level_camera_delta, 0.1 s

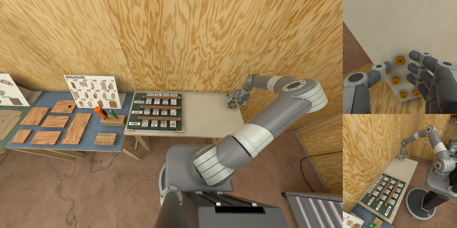R 541 821 570, 0 100 0, -86 0 51, 35, tips 0 -31 176, 30 28 178, 0 28 178, -30 28 178. Base. Camera 879, 0 87 50, 100 0 0

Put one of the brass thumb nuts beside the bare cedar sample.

R500504500500500500501t500499500i500500500m500500500r500500500 B500500500
